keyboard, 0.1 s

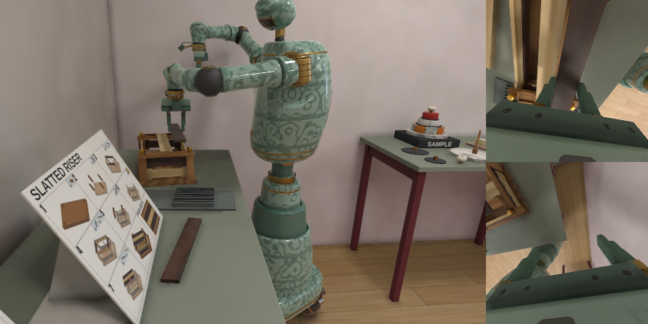R -217 114 1716, 0 100 1, -15 -1 99, 110. L -256 292 1311, 0 100 0, 96 0 28, 41. Base. Camera 485, 1 31 95, 100 -4 0

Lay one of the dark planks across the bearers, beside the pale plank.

L> a3 f4 w7 x10
